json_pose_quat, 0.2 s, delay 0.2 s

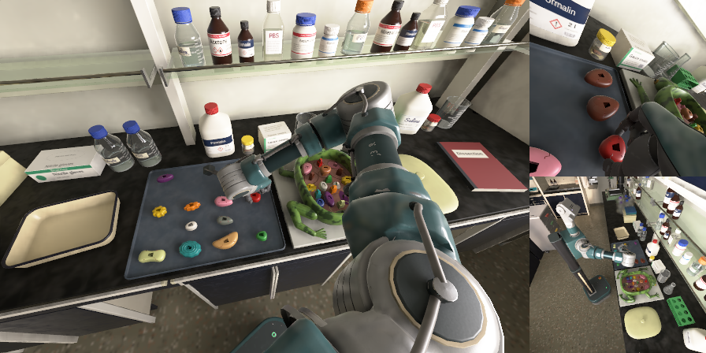R 459 -273 21, -1 0 -100, 43 -90 0, 23, tips 15 20 124, 15 73 125, 6 43 68, -10 40 60, -21 39 55. Base. Head -38 49. Camera 114 -52 596, 51 -40 -76, -61 -79 0
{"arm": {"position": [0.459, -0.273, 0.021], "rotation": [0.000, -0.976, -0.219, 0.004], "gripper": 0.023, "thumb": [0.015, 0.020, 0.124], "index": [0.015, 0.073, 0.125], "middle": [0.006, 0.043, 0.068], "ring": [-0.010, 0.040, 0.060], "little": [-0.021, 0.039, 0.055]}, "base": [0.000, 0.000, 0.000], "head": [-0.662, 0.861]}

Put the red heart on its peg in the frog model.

{"arm": {"position": [0.458, -0.275, 0.049], "rotation": [0.000, -0.974, -0.225, 0.003], "gripper": 0.008, "thumb": [0.015, 0.027, 0.123], "index": [0.015, 0.066, 0.124], "middle": [0.006, 0.044, 0.065], "ring": [-0.011, 0.042, 0.058], "little": [-0.021, 0.041, 0.053]}, "head": [-0.659, 0.861]}
